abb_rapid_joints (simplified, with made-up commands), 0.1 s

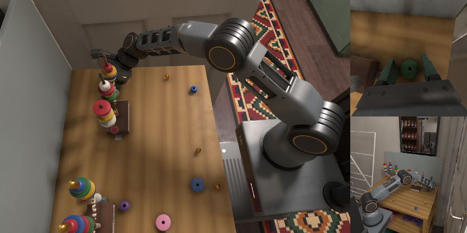R joints 37 60 67 61 43 80, 648 -303 29, 67 24 -70, 34 -94 0, 56. Torso joints 429. Base. Camera 478 187 716, -9 -43 -90, -99 9 6
MoveAbsJ [37.0,60.1,67.0,61.0,43.0,79.9], v10, fine, tool0;
g_MoveTo 55.8;
Set_torso [429.0];
Set_base [0.0,0.0,0.0];

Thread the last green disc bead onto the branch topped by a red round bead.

MoveAbsJ [37.0,61.0,66.6,61.6,42.7,79.2], v50, fine, tool0;
